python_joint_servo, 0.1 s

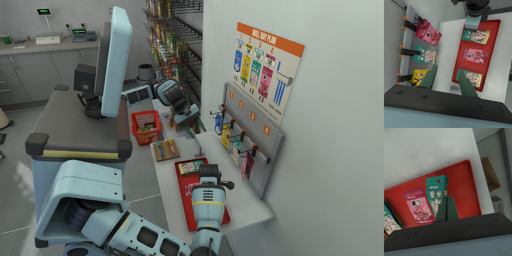R joints 74 35 -69 112 59 -95 -101, 440 -135 874, 10 5 -99, -18 -98 -7, 2. L joints 100 39 -65 127 71 -86 164, 452 79 1100, 43 -35 -83, -87 7 -49, 50. Torso joints 463. Base. Camera 207 -622 1674, 24 77 -59, 96 -29 0
right.servo_j([1.292, 0.617, -1.198, 1.959, 1.026, -1.651, -1.763])
right.gripper.move(0.002)
left.servo_j([1.744, 0.674, -1.139, 2.212, 1.231, -1.500, 2.870])
left.gripper.move(0.050)
torso.move(0.463)
base.move(0.000, 0.000, 0.000)

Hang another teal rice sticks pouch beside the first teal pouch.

right.servo_j([1.264, 0.702, -1.176, 2.123, 0.893, -1.517, -1.778])
right.gripper.move(0.001)
